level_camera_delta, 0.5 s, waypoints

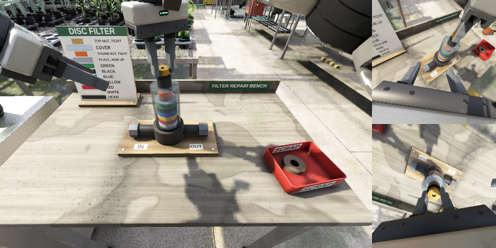R -53 150 344, 0 100 0, -79 0 -61, 29. L -188 145 289, 49 71 50, 71 0 -70, 65. Base. Head 0 43. Camera 392, 0 69 73, 100 0 0

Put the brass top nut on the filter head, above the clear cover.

R500502500500535500491 L501500500500500500500 B500500499
